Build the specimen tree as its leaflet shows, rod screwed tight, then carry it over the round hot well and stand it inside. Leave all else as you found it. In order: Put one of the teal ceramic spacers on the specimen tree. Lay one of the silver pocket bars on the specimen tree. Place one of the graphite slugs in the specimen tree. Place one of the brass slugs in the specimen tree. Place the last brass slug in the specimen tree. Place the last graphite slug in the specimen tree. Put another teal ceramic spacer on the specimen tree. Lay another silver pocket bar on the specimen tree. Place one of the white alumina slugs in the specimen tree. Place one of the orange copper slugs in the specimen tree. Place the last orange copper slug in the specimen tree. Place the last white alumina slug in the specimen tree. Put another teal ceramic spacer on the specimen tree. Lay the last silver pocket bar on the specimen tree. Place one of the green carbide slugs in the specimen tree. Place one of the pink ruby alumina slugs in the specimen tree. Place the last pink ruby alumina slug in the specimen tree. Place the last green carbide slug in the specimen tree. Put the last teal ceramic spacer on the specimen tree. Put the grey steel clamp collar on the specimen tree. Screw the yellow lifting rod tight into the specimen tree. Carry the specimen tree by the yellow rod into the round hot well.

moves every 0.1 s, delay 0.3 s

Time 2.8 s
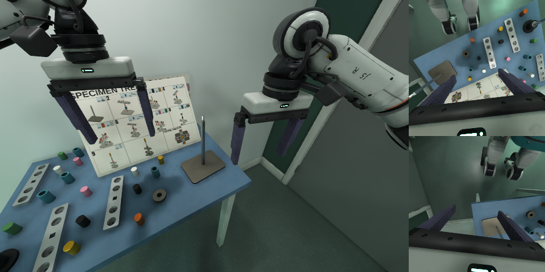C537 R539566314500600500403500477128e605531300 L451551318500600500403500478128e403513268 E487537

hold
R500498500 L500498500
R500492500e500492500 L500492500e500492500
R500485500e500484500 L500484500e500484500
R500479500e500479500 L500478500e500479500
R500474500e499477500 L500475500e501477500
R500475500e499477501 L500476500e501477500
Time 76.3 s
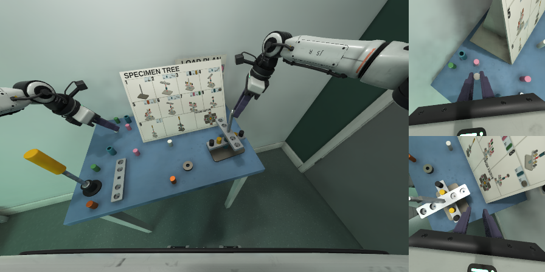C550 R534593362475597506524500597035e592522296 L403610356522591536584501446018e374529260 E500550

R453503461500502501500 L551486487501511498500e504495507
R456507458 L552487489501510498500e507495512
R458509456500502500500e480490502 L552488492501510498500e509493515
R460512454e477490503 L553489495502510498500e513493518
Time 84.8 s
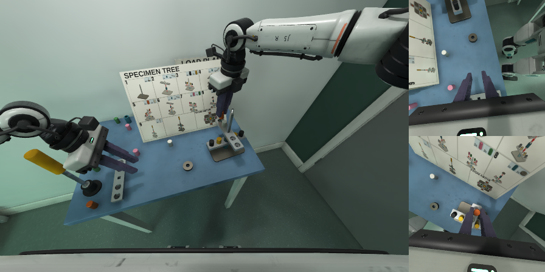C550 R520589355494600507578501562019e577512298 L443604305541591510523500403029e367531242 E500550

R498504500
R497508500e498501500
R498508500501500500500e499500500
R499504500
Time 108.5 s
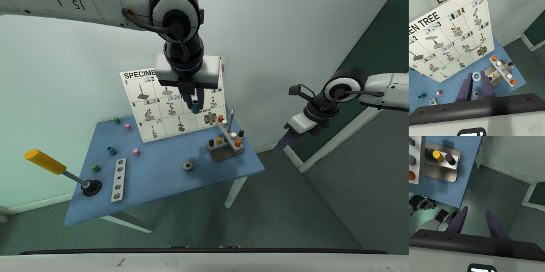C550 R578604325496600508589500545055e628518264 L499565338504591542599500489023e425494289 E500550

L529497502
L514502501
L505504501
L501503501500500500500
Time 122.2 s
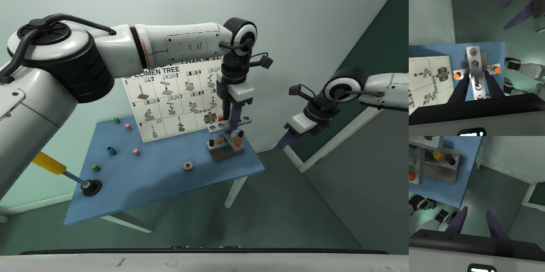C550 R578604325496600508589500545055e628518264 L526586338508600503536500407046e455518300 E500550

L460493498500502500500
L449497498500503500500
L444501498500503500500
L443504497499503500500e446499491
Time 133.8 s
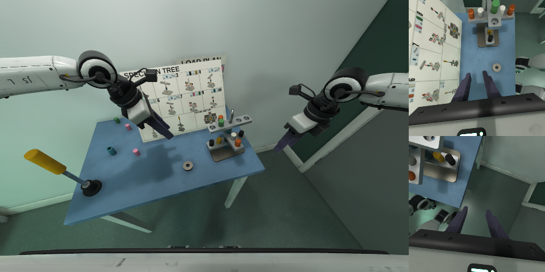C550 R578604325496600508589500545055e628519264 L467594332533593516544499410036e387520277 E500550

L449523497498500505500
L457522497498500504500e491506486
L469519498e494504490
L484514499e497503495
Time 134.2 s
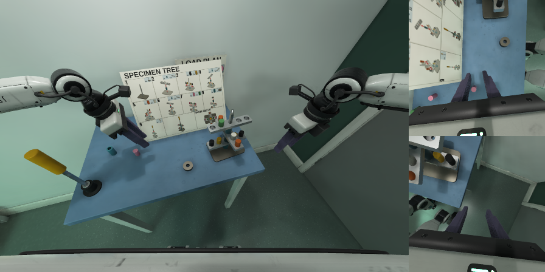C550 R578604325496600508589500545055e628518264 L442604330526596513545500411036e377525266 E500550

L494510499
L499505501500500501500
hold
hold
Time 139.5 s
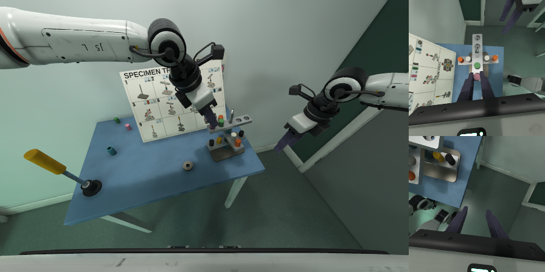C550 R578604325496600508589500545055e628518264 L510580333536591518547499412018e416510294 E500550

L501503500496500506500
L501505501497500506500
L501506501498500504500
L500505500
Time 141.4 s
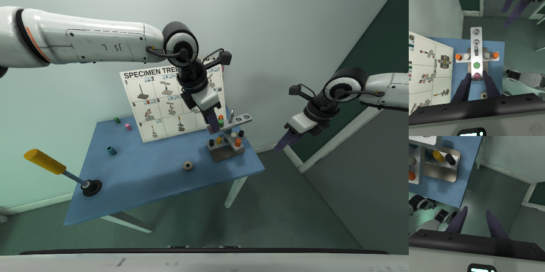C550 R578604325496600508589500545055e628518264 L510583332529595514547499412035e421511296 E500550

L475493498e479495491
L459499498e464499485
L448504498e455506481
L443508500500501499500e453511477
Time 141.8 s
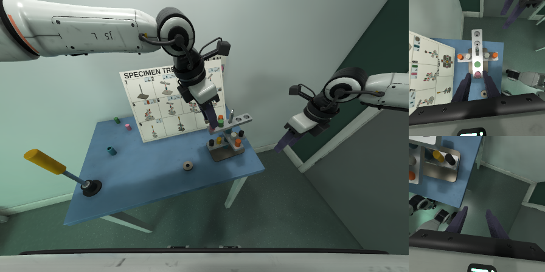C550 R578604325496600508589500545055e628518264 L508578332529595514547499412035e419509295 E500550

L442512502501501499500
L442514503
L443515506500501499500
L444517508500501499500
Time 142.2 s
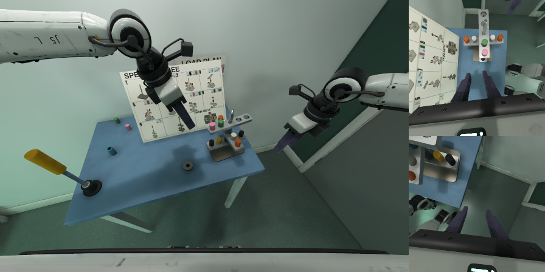C550 R578604325496600508589500545055e628518264 L487579332530594514546499411035e401511286 E500550

L444518510501501499500
L445518513501501499500e481512478
L446519516501501499500
L448520520501501499500
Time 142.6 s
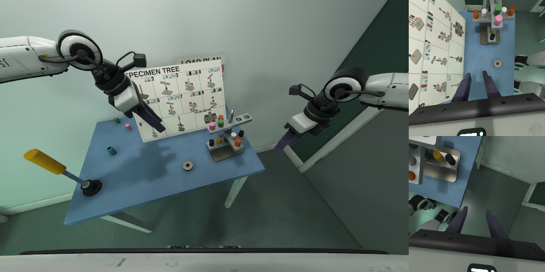C550 R578604325496600508589500545055e628518264 L461586334532594515545499411035e384519274 E500550

L450521523501501499500
L452521527501501499500
L455521532501501499500
L459522536502502499500
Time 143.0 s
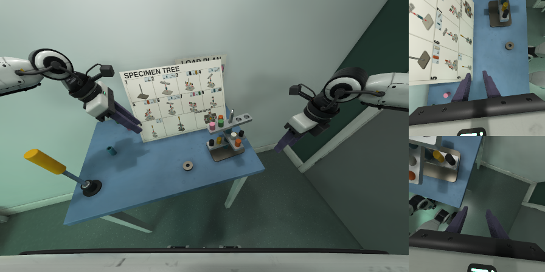C550 R578604325496600508589500545055e628518264 L437594341535592516543499410035e377525265 E500550

L467521537502502499500
L476519535
L486516527501500500500
L495513515
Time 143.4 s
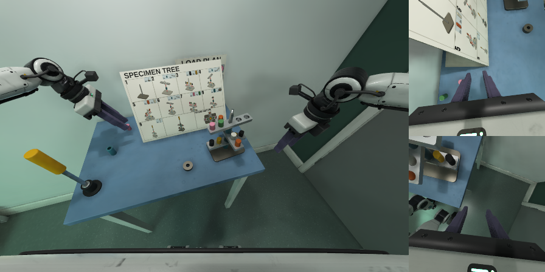C550 R578604325496600508589500545055e628518264 L416604355538591516541499409035e380531271 E500550

L500508507
L500504503501500501500
hold
hold
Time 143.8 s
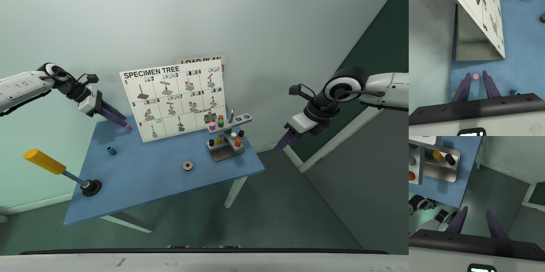C550 R578604325496600508589500545055e628518264 L409611366539591516540499408035e390537282 E500550

hold
L500509501
L500517502
L501516502
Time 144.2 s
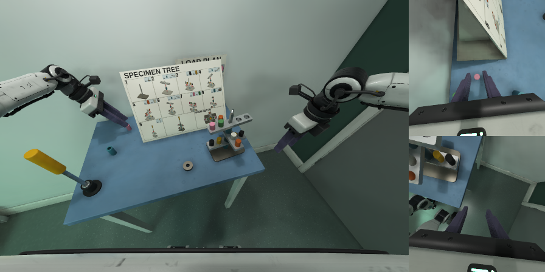C550 R578604325496600508589500545055e628518264 L409612367539591517540500408035e391538282 E500550

L500511501
L500507500
hold
L500501500
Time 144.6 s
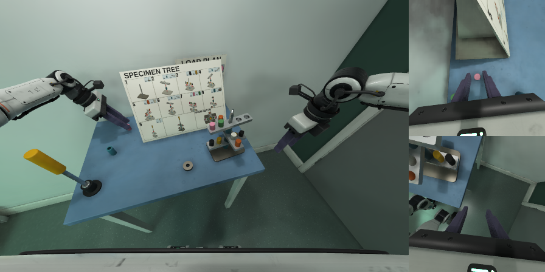C550 R578604325496600508589500545055e628518264 L409617367539591517540500408035e392540283 E500550

hold
hold
hold
L500500500500500500477
hold
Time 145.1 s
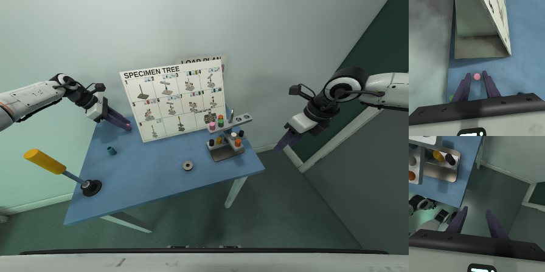C550 R578604325496600508589500545055e628518264 L409619367539591517540500408035e393541284 E500550

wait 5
L500500500500500500493
L500495500500500500504
L501486499
L505476494501500499500e486484490
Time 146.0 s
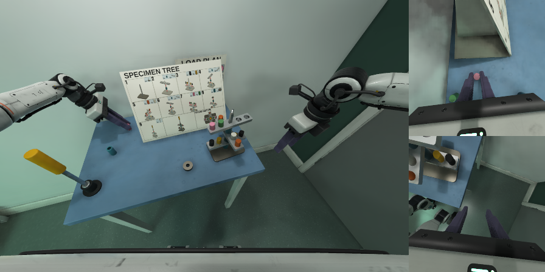C550 R578604325496600508589500545055e628518264 L409619367539591517540500408018e393541283 E500550

L510468485501500497500e477480480
L518463477501500495500e472480471
L526462471502501495500
L531462468502501495500
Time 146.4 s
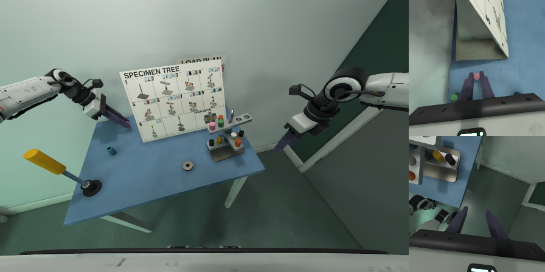C550 R578604325496600508589500545055e628518264 L410614366539591517540500408018e389538281 E500550

L535463468501500494500
L537465469500500495500
L539466471501501495500
L540466473501501496500
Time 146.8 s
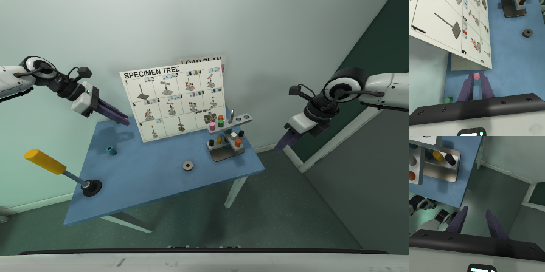C550 R578604325496600508589500545055e628518264 L421597355544587521540501408018e377530267 E500550

L542467475500500497500
L544468477
L546469479e504485505
L547470482500501499500
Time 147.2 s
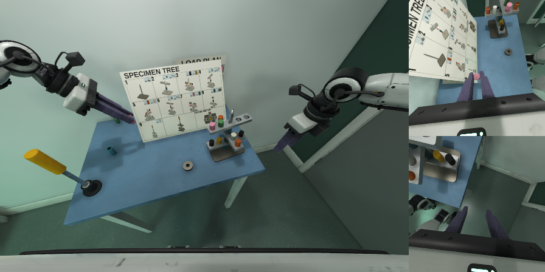C550 R578604325496600508589500545055e628518264 L438582342550584523540501408018e373527258 E500550

L549472484
L551474487
L552476490
L554479493e527476527
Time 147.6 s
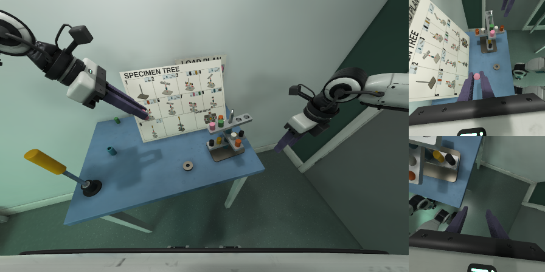C550 R578604325496600508589500545055e628518264 L458568332551583523540500409018e375521260 E500550

L555482497
L556486501
L557490505500501499500
L557495508e546486528
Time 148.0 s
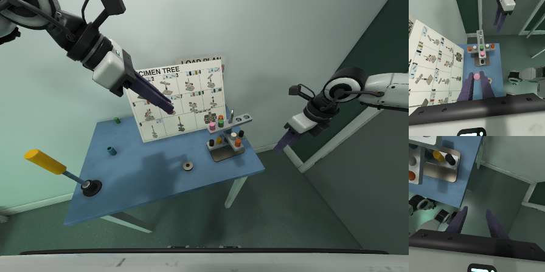C550 R578604325496600508589499545055e628518264 L481558327551583522540500408018e384512272 E500550

L557501512500501499500e548489525
L555507516500502499500
L552514519
L549521522501501499500
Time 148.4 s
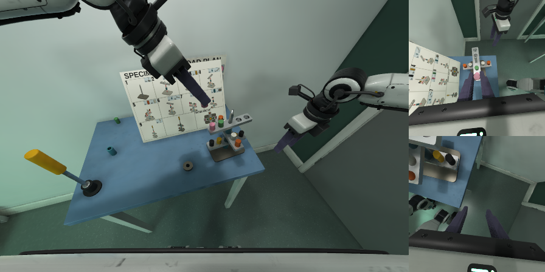C550 R578604325496600508589499545055e628518264 L506553329551583521539499408018e403504285 E500550

L545528523501502499500
L536533521501502499500
L525535518
L514531513
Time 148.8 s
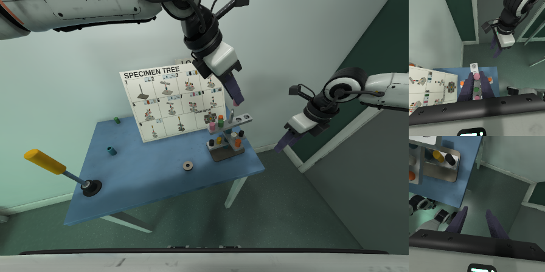C550 R578604325496600508589499545055e628518264 L530559337552583519537498407018e426505295 E500550

L506521506
L500512503501501500500
L499506501
L499503501500500500500
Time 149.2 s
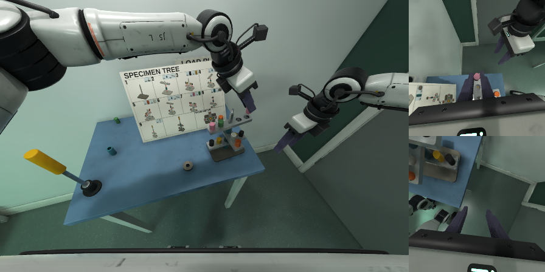C550 R578604325496600508589500545055e628518264 L543573344553583518535498406018e439514300 E500550

hold
hold
hold
L499504501
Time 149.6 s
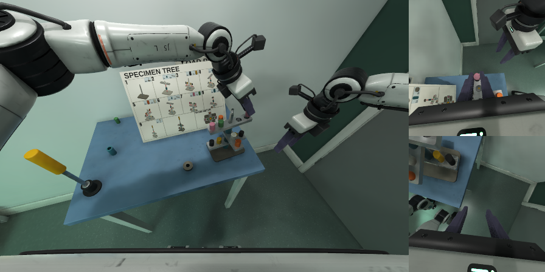C550 R578604325496600508589500545055e628518264 L543576345553583518534499406018e440516300 E500550

L498507502501500499500
L498506502
L499504501
L499503500
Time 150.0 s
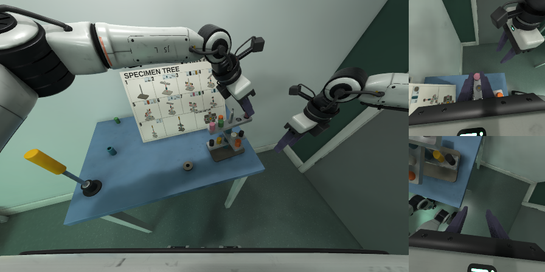C550 R578604325496600508589500545055e628518264 L543578345553583519534499406018e439516300 E500550

L498502499500500501500
L499502500499500504500
L501504501497500508500
L502507501495499512500
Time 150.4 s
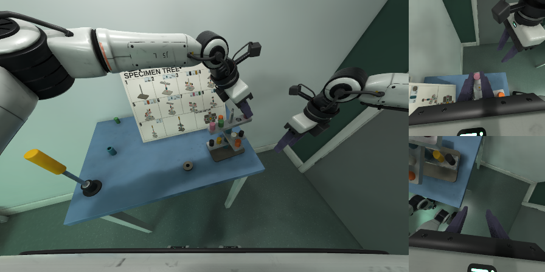C550 R578604325496600508589500545055e628518264 L542580345553582519534500406018e438518301 E500550

L503507501495500513500
L503505501497500510500
L501503500499500505500
hold
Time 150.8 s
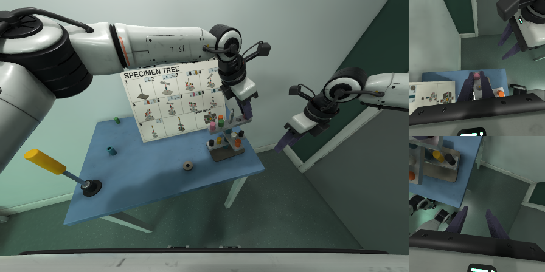C550 R578604325496600508589500545055e628518264 L543582345541590514535499406018e447517300 E500550

hold
hold
hold
L500500500499500500517
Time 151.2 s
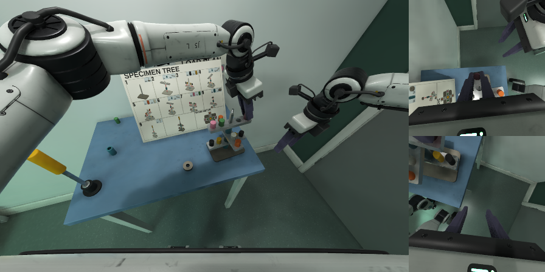C550 R578604325496600508589500545055e628518264 L543583345535593512534500406018e455517299 E500550

hold
hold
hold
hold
hold
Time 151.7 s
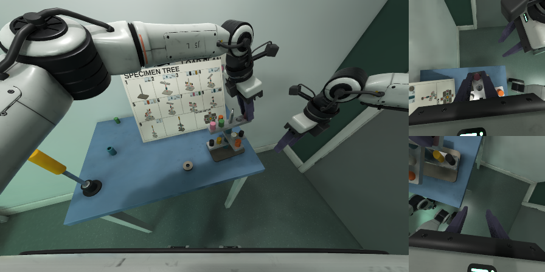C550 R578604325496600508589500545055e628518264 L543583345535593512534499406036e455517300 E500550

L500495500
L500486500
L495476500
L486468499
L472466499500498500500
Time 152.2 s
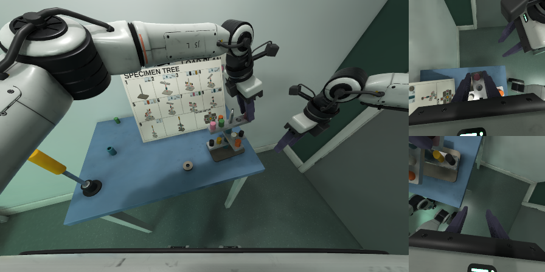C550 R578604325496600508589500545055e628518264 L543582345535593512534499406035e455517299 E500550

L458468498500496500500e459477495
L449473498500495500500e451479492
L444479499500494500500
L442485500500492499500
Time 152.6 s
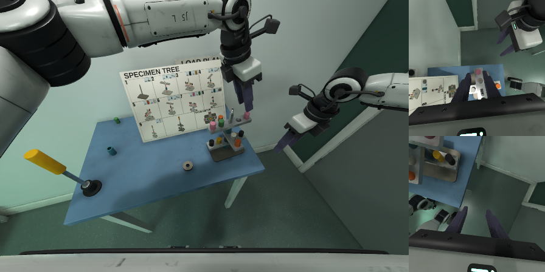C550 R578604325496600508589500545055e628518264 L537569345535593513536499407035e448510298 E500550

L441490501500491499500
L440496502499491500500
L439500504499491501500
L439503505500491501500e459502479
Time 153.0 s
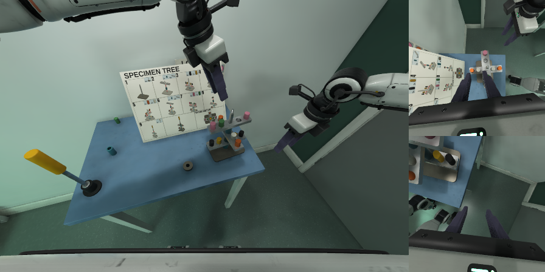C550 R578604325496600508589500545055e628518264 L513559345535592517545500411035e425503294 E500550

L440506505500491500500
L441509507500491500500
L442512509500491500500
L443515510500491500500
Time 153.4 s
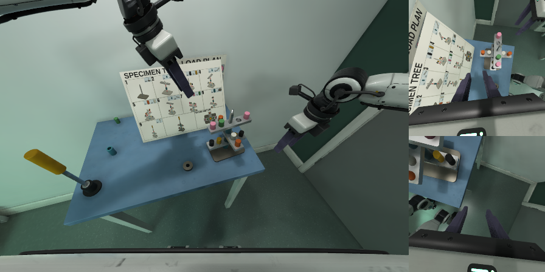C550 R578604325496600508589500545055e628518264 L485558346532592522557500418035e404503285 E500550

L443517510500491500500e476512481
L444520512500492500500e480511482
L446521514500492500500
L447524515500491500500
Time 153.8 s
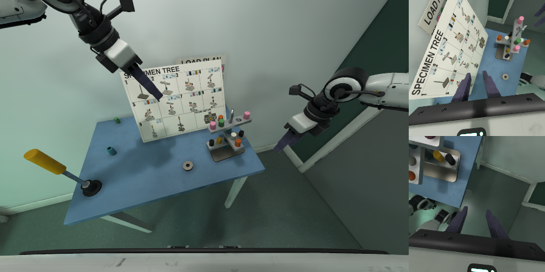C550 R578604325496600508589500545055e628518264 L459563350530591527568500427035e389509276 E500550

L448525517501491501500
L449527518501491501500
L451529519501491500500
L453531520501490500500
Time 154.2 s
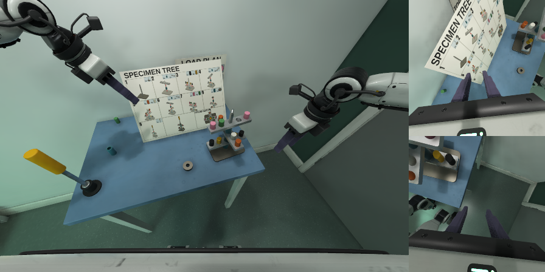C550 R578604325496600508589500545055e628518264 L435573356527591531577499436035e381515269 E500550

L455533522501490500500
L457535524501490500500e507510513
L460537526501490501500e511513517
L465536525501492501500
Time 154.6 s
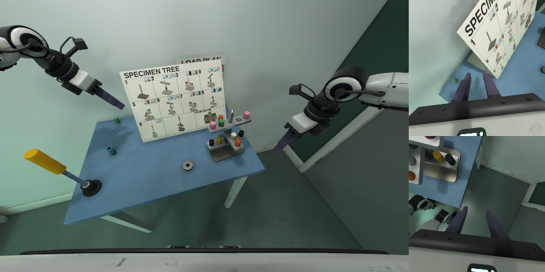C550 R578604325496600508589500545055e628518264 L413586364522591535585499448035e379522268 E500550

L472535522501494500500
L482528517501495500500
L492519510501497501500
L498510505
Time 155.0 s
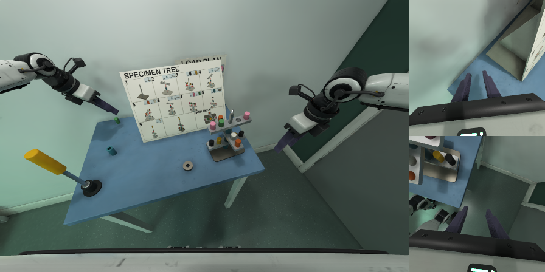C550 R578604325496600508589500545055e628518264 L395602375517591538592499460035e384529275 E500550

R500500500 L499505502
hold
L501501501
hold
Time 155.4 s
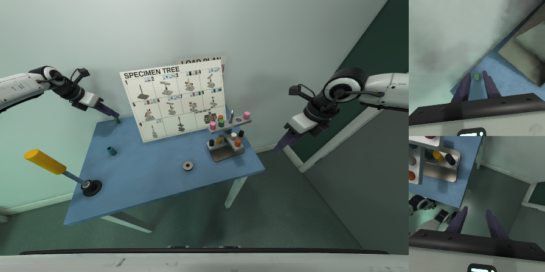C550 R578604325496600508589500545055e628518264 L389612380515591539593500464035e388535280 E500550

hold
hold
L501508499
L501516499
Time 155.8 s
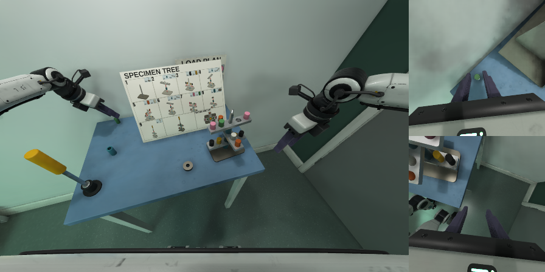C550 R578604325496600508589500545055e628518264 L389612380515591540593500464035e388535280 E500550

L501517500
L500512501
L500506501
L500503500
